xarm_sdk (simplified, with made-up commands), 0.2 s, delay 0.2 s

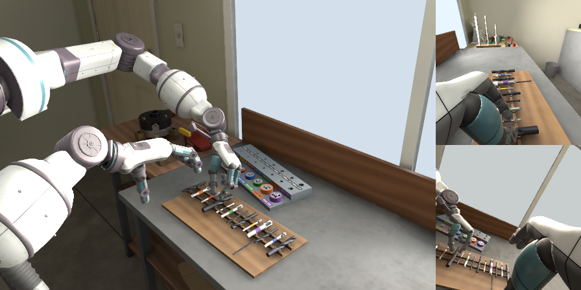R 578 161 282, 12 38 -92, 58 72 37, 119, tips 21 -14 152, 30 130 154, 6 130 154. L 563 458 66, -10 -50 -86, -95 29 -6, 5, tips 22 -39 152, 24 -75 153, 9 -54 91. Base. Camera 1068 -556 790, -40 81 -44, 91 42 -5
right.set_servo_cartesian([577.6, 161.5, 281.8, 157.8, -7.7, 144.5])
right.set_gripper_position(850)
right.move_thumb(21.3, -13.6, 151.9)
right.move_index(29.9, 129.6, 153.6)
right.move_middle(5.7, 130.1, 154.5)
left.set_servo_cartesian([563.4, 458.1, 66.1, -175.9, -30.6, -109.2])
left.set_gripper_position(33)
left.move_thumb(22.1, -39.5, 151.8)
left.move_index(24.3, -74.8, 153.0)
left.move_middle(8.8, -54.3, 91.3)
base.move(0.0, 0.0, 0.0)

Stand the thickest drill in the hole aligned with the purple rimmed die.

right.set_servo_cartesian([577.9, 161.9, 282.3, 157.8, -7.7, 144.5])
right.move_thumb(21.2, -13.5, 151.9)
right.move_index(30.0, 129.5, 153.6)
right.move_middle(5.7, 130.2, 154.5)
left.set_servo_cartesian([563.5, 458.4, 63.8, -175.5, -30.7, -109.3])
left.set_gripper_position(0)
left.move_thumb(22.8, -53.0, 148.3)
left.move_index(25.8, -62.3, 149.7)
left.move_middle(8.8, -54.2, 88.1)
base.move(0.1, -0.1, 0.0)
